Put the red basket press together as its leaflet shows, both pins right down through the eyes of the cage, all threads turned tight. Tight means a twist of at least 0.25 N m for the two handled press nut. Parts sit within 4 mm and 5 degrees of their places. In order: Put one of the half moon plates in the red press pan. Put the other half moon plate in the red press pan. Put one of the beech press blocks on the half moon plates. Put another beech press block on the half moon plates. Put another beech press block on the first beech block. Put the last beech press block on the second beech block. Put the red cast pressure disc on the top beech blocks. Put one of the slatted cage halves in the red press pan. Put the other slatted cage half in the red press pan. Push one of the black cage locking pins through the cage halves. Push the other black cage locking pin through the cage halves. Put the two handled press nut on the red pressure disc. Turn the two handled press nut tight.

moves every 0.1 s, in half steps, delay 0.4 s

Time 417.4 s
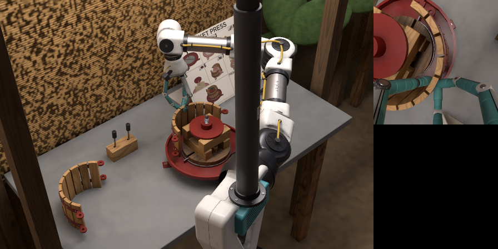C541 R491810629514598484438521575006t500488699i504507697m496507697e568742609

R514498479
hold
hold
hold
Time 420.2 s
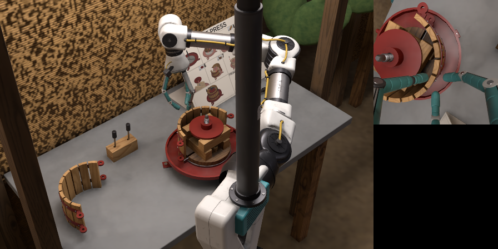C541 R492801623514598483436522574030t500479700i518510699m481510700e570740608

R365508406500474502500e371474493
R365508404500474502500e366478486
R365508404500474502500e366484478
R365510404500472502500e359488468
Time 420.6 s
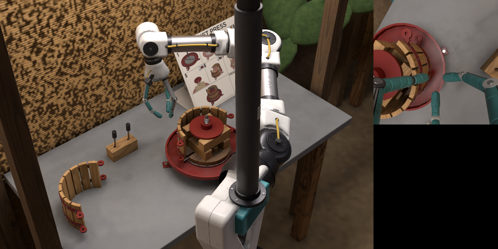C541 R474802611517598485428522566030t500479700i518510699m481510700e556735609

R365508406498472502500e360494460
R365508406498472502500e359498450
R367508405500474502500e360506442
R367510403500474502500e359508430
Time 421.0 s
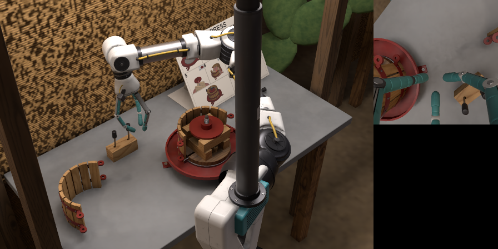C541 R452804596519598488419522554030t500479700i518510699m481510700e533730607

R365508404500474502500
R367508403500472502500
R367506403500472502500
R373506407500474502500e373524385
